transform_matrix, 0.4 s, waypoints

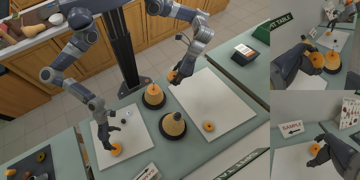R 565 -341 123, 31 29 -91, 71 -70 1, 89, tips 15 -5 124, 23 98 125, 7 99 126, -10 40 66, -21 39 60. L 455 105 258, -25 -34 -91, -77 63 -2, 68, tips 15 -6 125, 24 -88 126, 6 -91 125, -10 -42 56, -22 -41 51. Base. Camera 757 -198 866, -48 11 -87, 45 88 -14
right matrix: 0.632 0.712 0.307 0.565 0.649 -0.702 0.292 -0.341 0.423 0.015 -0.906 0.123; gripper: 0.089; thumb: 0.015 -0.005 0.124; index: 0.023 0.098 0.125; middle: 0.007 0.099 0.126; ring: -0.010 0.040 0.066; little: -0.021 0.039 0.060
left matrix: -0.582 -0.773 -0.252 0.455 -0.696 0.634 -0.338 0.105 0.421 -0.021 -0.907 0.258; gripper: 0.068; thumb: 0.015 -0.006 0.125; index: 0.024 -0.088 0.126; middle: 0.006 -0.091 0.125; ring: -0.010 -0.042 0.056; little: -0.022 -0.041 0.051
base: 0.000 0.000 0.000

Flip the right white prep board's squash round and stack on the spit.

right matrix: 0.692 0.640 0.334 0.592 0.587 -0.768 0.256 -0.385 0.420 0.019 -0.907 0.081; index: 0.023 0.099 0.125; middle: 0.006 0.099 0.126; ring: -0.010 0.041 0.066; little: -0.021 0.040 0.059
left matrix: -0.679 -0.668 -0.306 0.417 -0.597 0.744 -0.299 0.000 0.428 -0.020 -0.904 0.271; gripper: 0.053; thumb: 0.017 -0.029 0.122; index: 0.023 -0.075 0.126; middle: 0.006 -0.078 0.124; ring: -0.010 -0.042 0.057; little: -0.021 -0.041 0.051
